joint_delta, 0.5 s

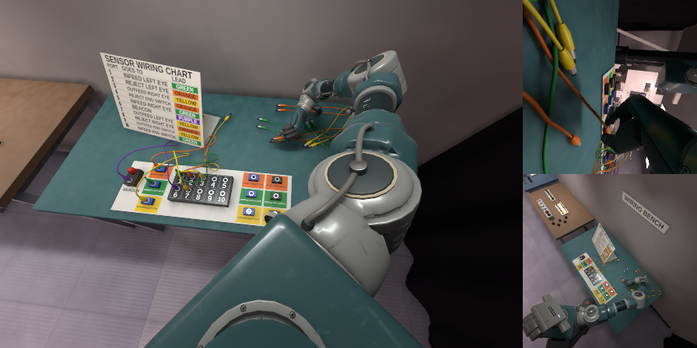R joints 62 71 -112 52 -17 96 -27, 374 -427 66, 44 68 -59, -82 58 6, 2, tips 13 33 125, 18 57 127, 7 44 64, -10 43 57, -22 41 52. Torso joints 827. Base. Head -44 64. Camera 98 -50 667, 31 -30 -90, -70 -72 0

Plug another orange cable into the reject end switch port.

R523621585643603549461498t505526489i503474487m500501499r500500499l501501499 B500500500 E500500
